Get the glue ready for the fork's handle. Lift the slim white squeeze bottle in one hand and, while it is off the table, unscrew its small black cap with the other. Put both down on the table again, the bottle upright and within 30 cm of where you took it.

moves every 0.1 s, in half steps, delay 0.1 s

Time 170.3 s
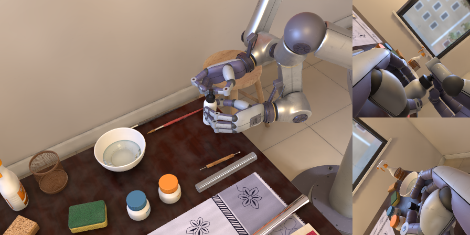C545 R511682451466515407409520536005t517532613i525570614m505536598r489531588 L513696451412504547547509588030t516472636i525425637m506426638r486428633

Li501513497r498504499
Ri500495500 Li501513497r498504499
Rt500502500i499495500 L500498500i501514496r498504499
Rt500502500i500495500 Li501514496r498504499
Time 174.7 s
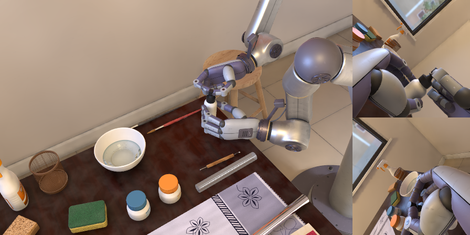C545 R511682450466515407409520536000t516540614i524560613m505532578r489527570 L512696451441505581581510558030t517472636i525425637m506426638r486428633

L497500498499524502500i501513497r498503499
L497500498499526502500i501513497r498503499
L496498499497528500500i501513497r498503499
L496500499497526500500i501513497r498503499
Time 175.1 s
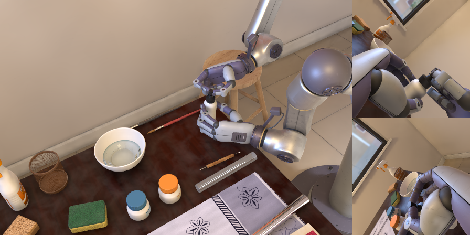C545 R510682450466515407409520537000t516540615i524560613m505532578r489527570 L512696451456505590590511543030t516473636i525425637m505426638r486428633

L497500498497522500500i501513497r498503499
L498500499498516499500i501513496r498503499
R498500499 L500498500i501513496r498502500
Rt504523479i498481487r500500499 Li501513496r498502500
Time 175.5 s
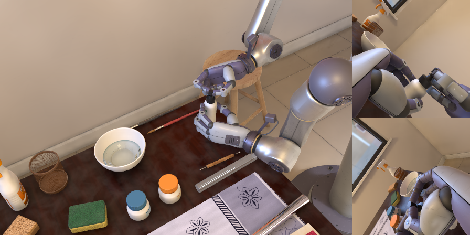C545 R511682450466515407409520536000t516540614i524560613m506532578r489527570 L512696451469506595595511530030t516473636i525425637m506426638r486428633

Rt504520481i499484489 Li501513497r498503499
Rt504523479i498481487 Li501513497r498503499
R498500499498490499500t504524477i498480485 Li501513497r498503499
R500500497498478499500 Li501514496r498503499
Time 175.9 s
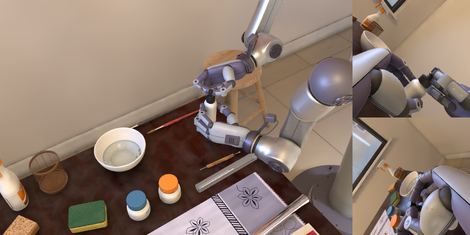C545 R511682450467515407409521535000t516540615i524560613m506532578r489527570 L512696451469506595595511530030t516472636i525425637m505426638r486428633

R500500497500468500500 Li501514496r498503499
R500500497501462498500r500500501 Li501514497r498503499
R497500500501460498500 Li501514497r498502500
R497502500503460500500 Li501514497r498502500
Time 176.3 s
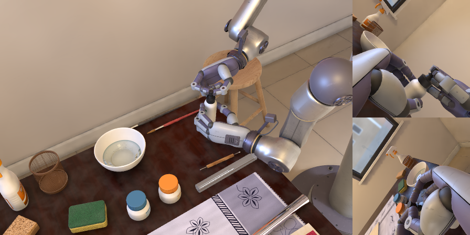C545 R511682449490514402403521513000t516541615i524560614m505532578r489527570 L512696451470506595595511530030t516472636i525424637m505426638r486428633

R497502500503462500500 Li501514497r498503499
R498502499501464498500 Li501514497r498503499
R498502499502474497500 Li501514496r498503499
R501502498503488500500 Li501514496r498503499
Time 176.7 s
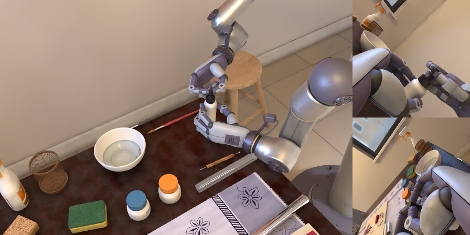C545 R512682450517515403403522487000t516541615i524560614m506532578r489527570 L512696451470506595595511530031t516472636i525424638m506426638r486428633

Li501514496r498503499
Rt504524476 Li501514496r498503499
Li501514497r498503500
L497498500499512502500i501514497r498502500
L494498501499526502500i501514497r498503499
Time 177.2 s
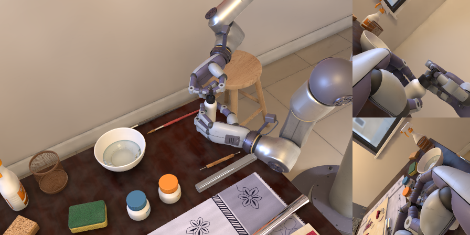C545 R512682450520516403404522484000t516541614i524560614m505532578r489527570 L512696451470506595595511530030t516472636i525425638m505426638r486428633

R500500497 L493498500499534502500i501514496r498504499
L493500500497536500500i501514496r498504499
L497500498497526500500i501514496r498503499
L500500500i501513496r498503499
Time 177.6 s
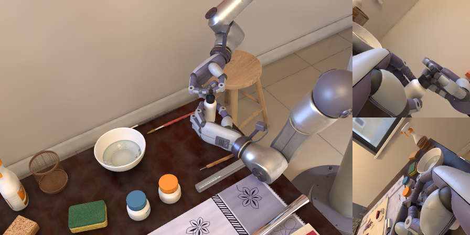C545 R512682450520516403404522484000t516541615i524560614m506532578r489527570 L511696451493506600599512507030t516472636i525425638m506426638r486427633

Li501514496r498503499
R500500500 Li501514496r498503499
Rt505525478i499482487 Lt502470490i501514497r498503499
Rt502512491i499491495 Li501514497r498503499
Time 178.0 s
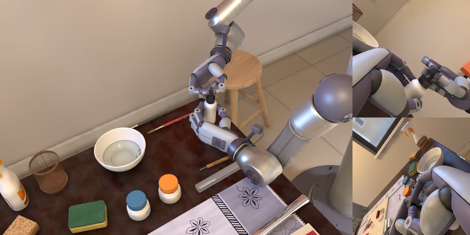C545 R512682450520516403404522484000t516541615i524560614m505532578r489527570 L511696451497506600599512502030t516472636i525425637m505426638r486427633

Rt500499500i500501500 Li501514497r498503499
Li501514496r498503499
Rt500498500i500502500 Li501514496r498503499
Rt500498500i500502500 Li501514496r498503500
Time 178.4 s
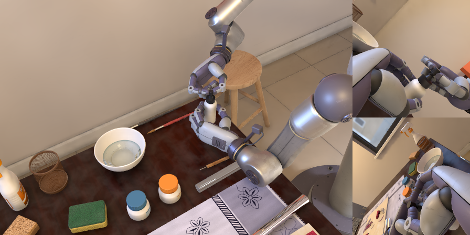C545 R512682450520516403404522484000t516539615i524562614m505532578r489527570 L511696451497506600599512502030t516472636i525425638m506426638r486427633

Rt500496499i501503499 Li501514496r498502500
Rt500491499i501509499m500501509r500501508 Li501514496r498503500
Rt501490500m500501513r500501510 Li501514496r498503499
Rt501495499i501505500m500502514r500501510 Li501514496r498503499
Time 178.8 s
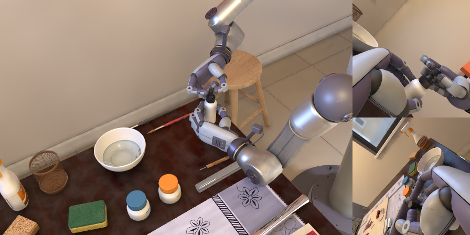C545 R512682450520516403404522484001t516532614i525568614m505532582r489528574 L511696451497506600599512502030t516472636i525425638m506426638r486427633

Rt501500499m500503510r500502510 Li501514496r498503499
R499496502i500501501m500503508r500502508 Li501514496r498503499
R499490504t500500499i500502500 Li501514496r498502500
R498478506504498501500t500498500 Li501514496r498502500
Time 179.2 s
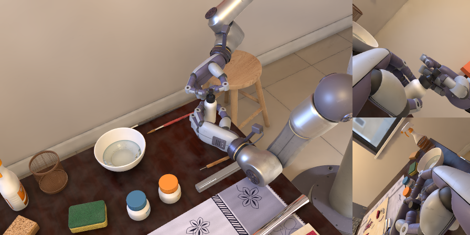C545 R512681450520516403404522484007t517530613i525572614m506535596r489530586 L511696451497506600599512502030t516472636i525425638m506426638r486428633

R498470506512498504500t500499500i500501500m500501502 Li501514496r498502500
R497462508520496510500t500497501i500503500 Li501514496r498503499
R499456509528492513500t500499500i500501500 Li501514496r498503499
R499456509532490514500t500496501i501505500 Li501514496r498503499
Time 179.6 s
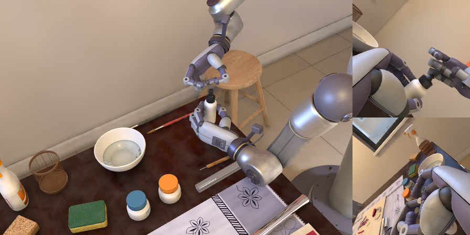C545 R512675452522528406403519483011t517528613i525574614m506536599r489530587 L511696451497506600599512502030t516472636i525425638m506426638r486427633

R497458508534492515500t500499500i500501500r500500501 Li501514496r498502500
R496466505534492515500t500495502i501506500 Li501514496r498502500
R499472502534492515500t500496502 Li501514496r498502500
R499482502522494511500 Li501514496r498503499
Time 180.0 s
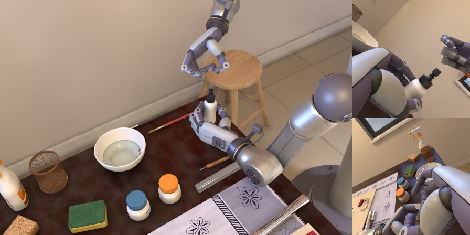C545 R511668454523552418403513481016t517525615i526579614m505536599r489530588 L511696451497506600599512502030t516472636i525425638m505426638r486427633

R500494500509498504500 Li501514496r498503499
L500500500i501514496r498503499
R501500498 Li501514496m500514494r498502500
Li501514496r498502500
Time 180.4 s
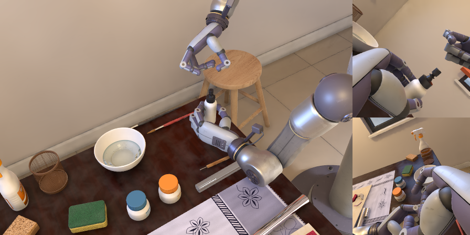C545 R511666454523559422403512480020t517522616i526581614m506536599r489530588 L511696451497506600599512502030t516472636i525425638m506426638r486427633

Rt501499503i500502505m500501502 Li501514496r498502500
Rt502493512i501511517m500510513 Li501514496r498503500
Rt502482519i502523523m500536534 Li501514496r498503499
Rt498472517i502530517m500558536 Li501514496r498503499
Rt498474508m500560524 Lt503470490i501514496r498503499
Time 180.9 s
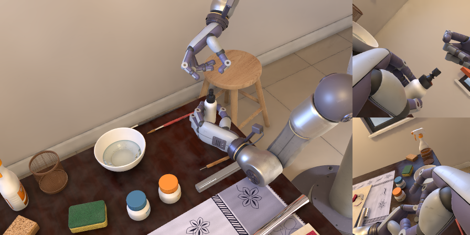C545 R511666454523559422403511480038t519515628i526592631m505547614r489530588 L511696451497506600599512502030t516472636i525425638m505426638r486427633

Rt501484501m500542507 Li501514496r498502500
Rt499492498i500503499m500526500 Li501514496r498502500
Li501514496r498502500
Rt498498500m500507500 Li501514496r498503500
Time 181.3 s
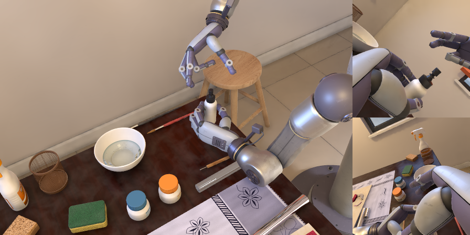C545 R511666454523559422403511480106t518489636i528614637m505609638r489530588 L511696451497506600599512502030t517472636i525425638m505426638r486428633

Li501514496r498503500
Li501514496r498503499
Rt500504501i500499500m500499500 Li501514496r498503499
R500498500505498504500t500512501i499494500m500493500 Li501514496r498503499
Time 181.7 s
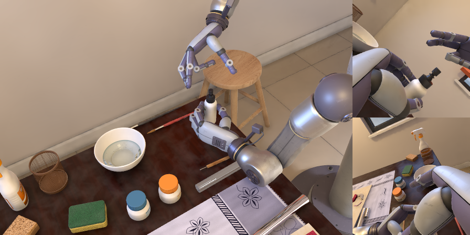C545 R511666454523559422403511480106t516487635i528615637m506616638r489530588 L511696451497506600599512502030t517472636i525425638m506426638r486428633

R501498498514496508500t500516501i499488500m500488500 Li501514496r498502500
R501498496523494509500t500514500i499487500m500488500 Li501514496r498502500
R501498496529494511500t500512500i499487500m500488500 Li501514496r498502500
R501498496529492514500t500513500i499487500m500488500 Li501514496r498503499
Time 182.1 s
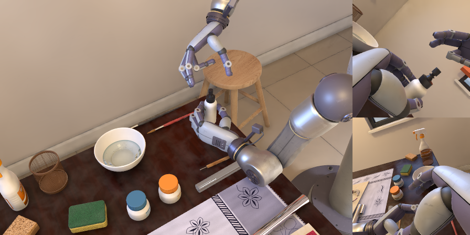C545 R511666454522567429403509478085t517503637i527604638m506605638r489530588 L511696451497506600599512502030t517472636i525425638m506426638r486428633

R504496495529492514500t500515500i499487500m500488500 Lt501470489i501514496r498503499
R502498494531492512500t500513500i499487500m500488500 Li501514496r498503499
R502498494532492514500t500510500i499488500m500488500 Li501514496r498502500
R502500494531492515500t500508500i499488500m500488500 Li501514496r498502500
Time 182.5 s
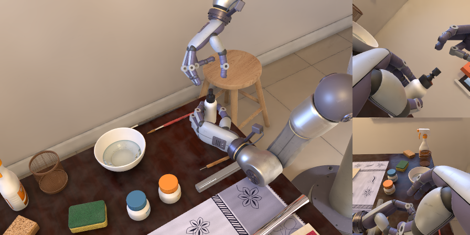C545 R511666453518583447404505474054t516518637i526588638m505591638r489530588 L511696451497506600599512502030t517472636i525425638m506426638r486428633

R502498494531492515500t500508500i499488500m500488500 Lt501470490i501514496r498502500
R502500494532492514500t500509500i499490500m500488500 Li501514496r498503499
R503502492532492514500t500502500i500495500m500495500 Li501514496r498503499
R502500494529492514500t500503500i500498500m500495500 Li501514496r498503499
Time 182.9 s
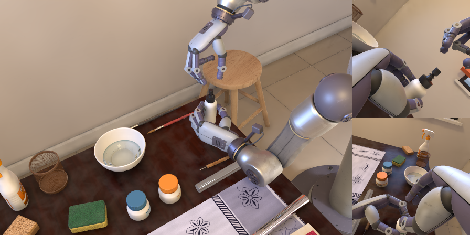C545 R512667453511595470405502469030t516528637i524573638m506576638r489530588 L511696451497506600599512502030t517472636i525425638m505426638r486428633

R502500494531492515500t500501500i500499500m500499500 Li501514496r498502500
R504502495531492515500t500505499i500497499m500497499r500500498 Li501514496r498502500
R505502494529494514500t500502500i500499500m500499500r500501500 Li501514496r498502500
R502504497520506510500t500503499i500499500m500498499r500500499 Li501514496r498503499
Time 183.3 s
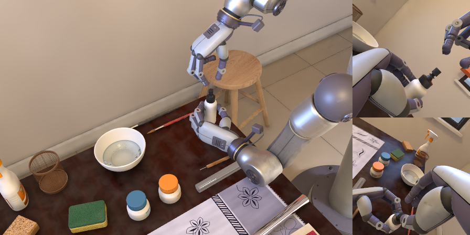C545 R512667453502600493407499463023t516531637i524570638m505572638r489530588 L511696451497506600599512502030t516472636i525425638m506426638r486428633

R500504497509524504500t500499500i500502500m500500501r500500501 Li501514496r498503499
R499508502502534501500i500501500 Li501514496r498503499
R500510500499538502500 Li501514496r498502500
R500508500499538502500t500500501 Li501514496r498502500
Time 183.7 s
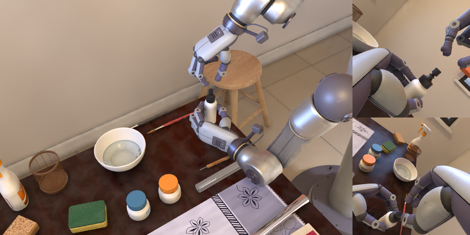C545 R512668453498600503403499477022t517532636i524571637m506571638r489530588 L511696451497506600599512502030t517472636i525425638m506426638r486428633

R498508499499538502500m500500499 Li501514496r498502500
R499510502499538502500 Li501514496r498503499
R500510500500536500500 Li501514496r498503499
R500508500500536500500 Li501514496r498503499
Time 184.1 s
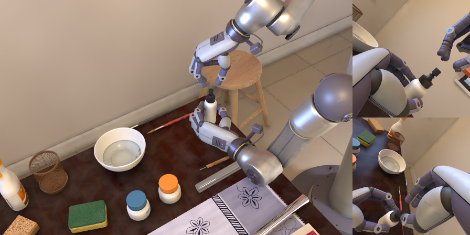C545 R512670453498600503400497506022t516532637i524571638m505571638r489530588 L511696451497506600599512502030t516472636i525425638m505426638r486428633

R501510498499536502500 Li501514496r498502500
R500508500500536503500 Li501514496r498502500
R500508500502534501500 Li501514496r498502500
R500508500500526500500 Li501514496r498503499
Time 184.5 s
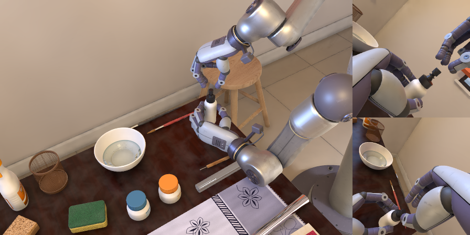C545 R512672453497600503406497533022t516532637i524571638m505571637r489530588 L511696451497506600599512502030t516472636i525425638m506426638r486428633

R500506500500520500500 Li501514496r498503499
R500502500500514500500 Li501514496r498503499
Li501514496r498502500
Li501514496r498502500
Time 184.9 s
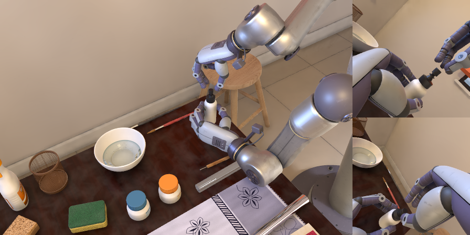C545 R512673453498600503413497548022t516532637i524571638m506571637r489530588 L511696451497506600599512502030t516472636i525425638m506426638r486428633

Li501514496r498502500
Li501514496r498503499
R499506502 Li501514496r498503499
R499512502 Li501514496r498503499
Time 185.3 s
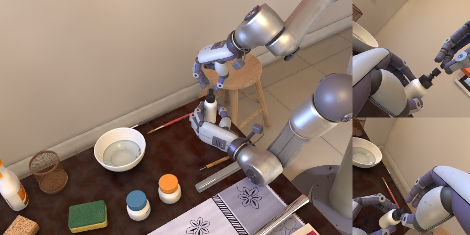C545 R512673453498600503413497549022t516532637i524571638m506571637r489530588 L511696451497506600599512502030t516472636i525425638m506426638r486428633

R499514502 Li501514496r498502500
R500514500 Li501514496r498502500
R500514500 Li501514496r498502500
R499512502t500502499 Li501514496r498503499
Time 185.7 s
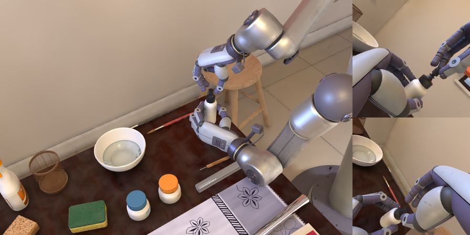C545 R512676453498600503413497549022t516532637i524571638m505571637r489530588 L511696451497506600599512502030t516472636i525425638m506426638r486428633

R499508502t500503499 Li501514496r498503499
R500506500t500507498i500498499m500498499r500500498 Li501514496r498503499
Rt500500501i500498500m500498500r500501500 Li501514496r498502500
Rt500502500i500499500m500499500r500500499 Li501514496r498502500
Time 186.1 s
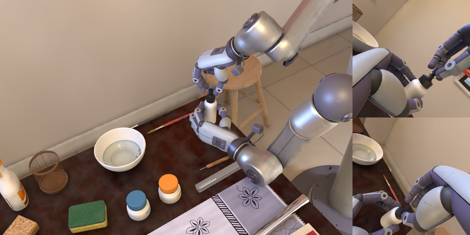C545 R511678453498600503413497549017t517537636i524570637m505570637r489530587 L511696451497506600599512502030t516472636i525425638m505426638r486428633

Rt501505499i500498500m500498500r500499495 Li501514496r498502500
Rt501512496i500495498m500495498 Li501514496r498503499
Ri500494499m500494498r500499495 Li501514496r498503499
Rr500499495 Li501514496r498503499
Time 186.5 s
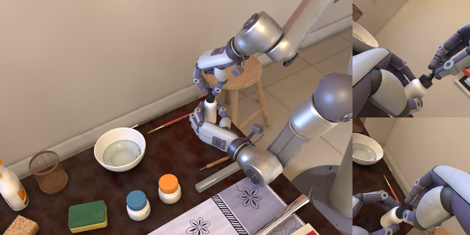C545 R512678453498600503413497549009t517541635i524566636m506566636r489530583 L511696451497506600599512502030t517472636i525424638m505426638r486428633

Rr500499495 Lt500470490i501515496r498502500
Rt501506498i500497499r500499495 Li501515496r498501500
R500498500500492500500r500499495 Li501515496r498501500
R500498500500468500500m500498500r500499495 Li501515496r498502500
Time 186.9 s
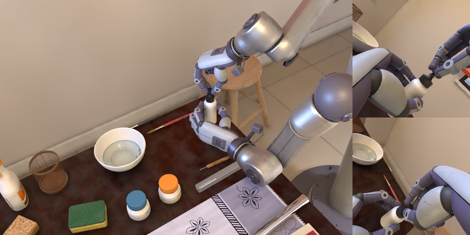C545 R512678453498600503412497548005t517542635i524565637m506564635r489529577 L511696451497506600599512502030t517472636i525424638m505426638r486428633

R499498502501440498500r500500495 Li501515496r498502500
R499500502502418497500t500507498r500500495 Lt499470490i501515496r498502500
R500500500501408498500i500497499r500500497 Li501515496r498503500
R500498500501420498500 Li501515496r498503499
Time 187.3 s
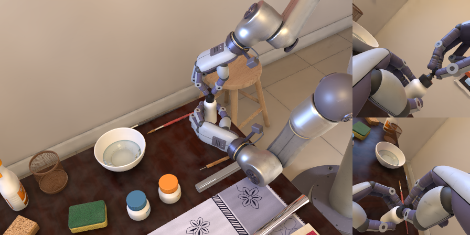C545 R512678453498600504400498502005t518543635i524565636m506563636r489528571 L511696451497506600599512502030t517472636i525424638m505426638r486428633

R500498500500434497500i500496499 Li501515496r498503499
R500500500500440497500 Li501515496r498503499
R499498502500440497500 Li501515496r498503500
R499498502501442498500t499507498 Li501515496r498503500
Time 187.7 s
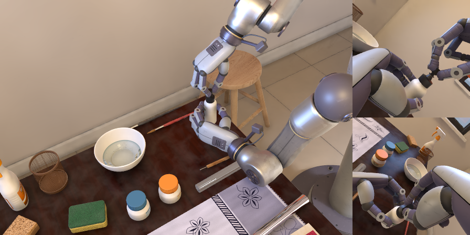C545 R512678453498600504412500453004t518543635i524565637m506563636r489528570 L511696451497506600599512502030t517472636i525424638m505426638r486428633

R501500498501444498500 Li501515496r498503499
R501500498500442497500m500498499 Li501515496r498504499
R500498497500438497500 Li501515496r498504499
R500498497500434497500 Li501515496r498503499
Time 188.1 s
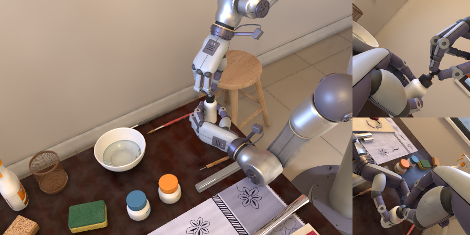C545 R512678454497600503439501421004t518543635i524565637m506563636r489528570 L511696451497506600599512502030t517472636i525424638m505426638r486428634

R501498498500444497500 Li501515496r498503499
R501498498500472497500 Li501515496r498503499
Lt499470490i501514496r498503499
R501498498500498500500 Li501514496r498503499
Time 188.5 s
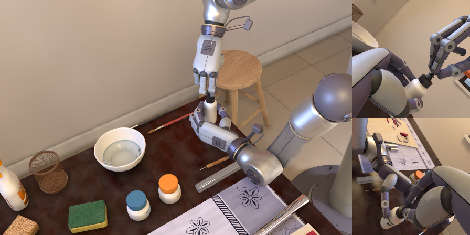C545 R512678453497600503467502406004t518543635i524565637m506563636r489528570 L511696451497506600599512502030t517472636i525424638m505426638r486428634

Li501514496r498503499
Li501514496r498503499
Li501514496r498503499
Rt499504499i500498500m500499500 Li501514496r498503499
Rt500501500i500499500m500499500 Li501514496r498503499
Rt500499500i500501500m500501500 Lt499470490i501514497r498503499
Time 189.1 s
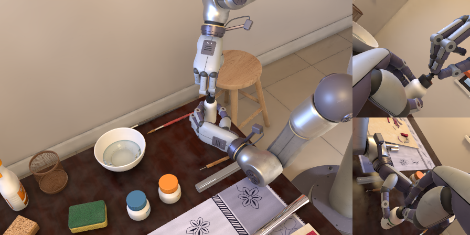C545 R512678453497600503467502406005t518542635i524565637m506563636r489528570 L511696451497506600599512502030t517472636i525425637m505426638r486428633

Rt500499500i500502500m500502500 Li501514497r498503499
Rt500499500i500502500m500503500 Li501514496r498503499
Rt500500499m500502500 Li501514496r498503499
Ri500499500 Lt499470490i501514496r498503499
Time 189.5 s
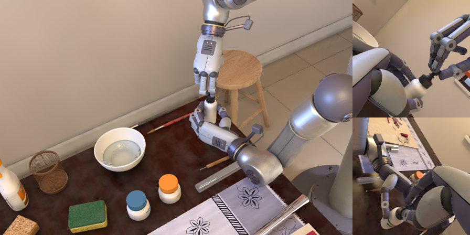C545 R512677453497600503467502406010t518539636i524567637m506565636r489528570 L511696451497506600599512502030t516472636i525425638m505426638r486428633

Li501514496r498503500
R500500500498512499500t500502499 Li501514496r498503500
R500502500497538500500 Li501514496r498503499
R500500500499556502500 Li501514496r498504499
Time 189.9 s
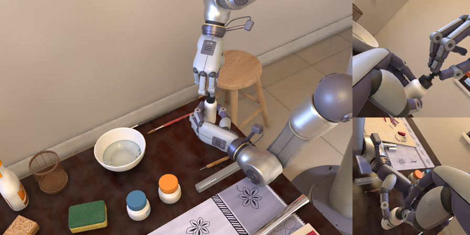C545 R512678453498600503460501408010t518539635i524566637m505566636r489528570 L511696451497506600599512502030t516472636i525425637m506426638r486428634

R503500500499560502500 Li501514496r498504499
R500500500500558503500t499502500 Li501514497r498503499
R501498498500558503500 Li501513497r498503499
R501500498498556503500 Li501513496r498504499
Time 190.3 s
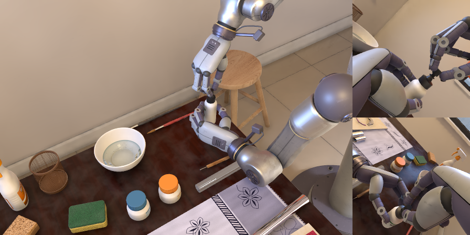C545 R512678454498600503425501434010t517540635i524566637m506566636r489528570 L511696451497506600599512502030t515472636i525425638m506426638r486428634

R500500497498556503500 Li501514496r498503499
R501500496500556503500 Li501514496r498503499
R501498496499558504500t501502500 Lt501470490i501513497r498503499
R498500499498572503500t502502499 Li501513497r498503499
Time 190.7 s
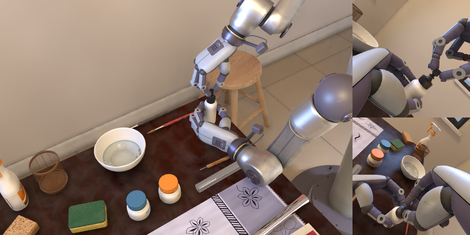C545 R512678453498600503404499471009t516540635i524566637m505566636r489528570 L511696451497506600599512502030t515472636i525425637m506426638r486427633

R498500499498590503500 Li501513496r498503499
R498500499499592504500t502502499 Li501514496r498503499
R498500499499580504500 Li501514496r498503500
R500500500499556502500 Li501514496r498502500
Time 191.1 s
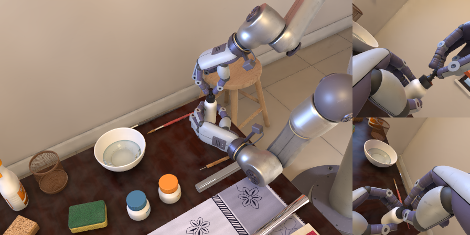C545 R512677453497600502405496532009t518540635i524566637m505566636r489528570 L511696451497506600599512502030t516472636i525425637m505426638r486428633

Li501514496r498502500
Li501514496r498503499
R500502500t499498501i500502501m500503502r500500504 Li501514496m500513495r498503499
Rt499495502i500498501m500498502r500503518 Li501514496r498503499
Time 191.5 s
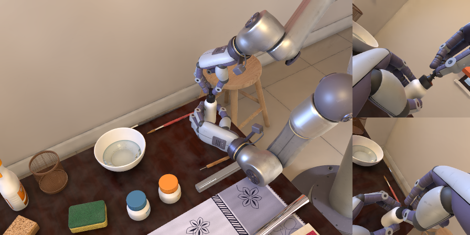C545 R512677453497600502413496548009t518541635i524566637m505566636r489528570 L511696451497506600599512502030t516472636i525425637m506426638r486428633

Rt498495502i500497501 Li501514496r498503499
Rt499496501i500495500m500495500 Li501514497r498503499
Ri499494500m500495500 Li501514497r498503500
Ri499494500m500495500 Li501514496r498502500
